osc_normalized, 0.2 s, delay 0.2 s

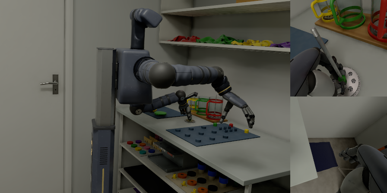R 399 -441 240, 0 0 -100, 87 -50 0, 96, tips 15 -12 123, 21 106 124, 4 106 125, -13 107 122, -28 104 102. L 542 424 30, 34 -10 -93, -30 -95 -1, 9, tips 14 -35 124, 24 -60 126, 6 -58 124, -10 -40 61, -21 -40 55. Base. Camera -263 -1557 565, 23 96 -19, 97 -22 5

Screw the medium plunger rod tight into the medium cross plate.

[0.000, 0.000, 0.000, 0.000, 0.000, 0.000, -1.00, 0.000, 0.000, 0.000, 0.000, 0.000, 0.000, 0.000, 0.000, 0.000, 0.000, 0.000, 0.000, 0.000, 0.000, 0.000, 0.002, -0.001, -0.003, 0.004, -0.004, -0.485, 1.00, 0.000, -0.021, -0.009, -0.004, 0.014, -0.005, -0.001, 0.009, -0.003, 0.000, -0.003, -0.008, -0.001, -0.004, -0.008, 0.000, 0.000, 0.000]
